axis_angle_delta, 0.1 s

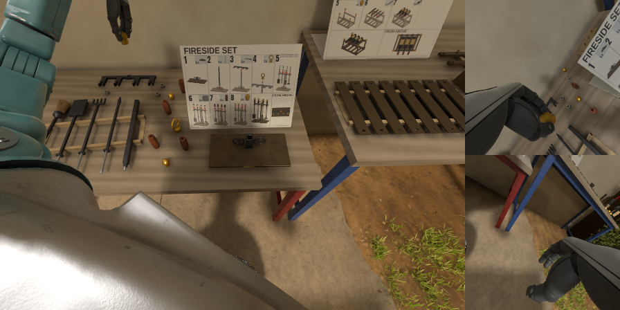R 100 -419 560, -1 0 -100, 100 -1 -1, 50, tips 15 14 125, 21 80 125, 4 79 125. L 495 637 948, -25 9 -96, -87 -45 18, 19, tips 16 -30 124, 21 -65 125, 4 -64 125. Base. Head 33 59. Camera 168 37 1245, 44 28 -85, 54 -84 0

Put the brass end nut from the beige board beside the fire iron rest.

right position: 0.1 0.0 0.0; gripper: 5.0; thumb: 0.0 0.0 0.0; index: 0.0 0.0 0.0; middle: 0.0 0.0 0.0
left position: 0.1 0.0 0.0; rotation: 0.49 0.87 0.04 0.2; gripper: 0.4; thumb: 0.0 -1.3 -0.4; index: -0.1 0.7 -0.2; middle: 0.0 0.7 -0.3
base: -2.2 -0.7 3.3
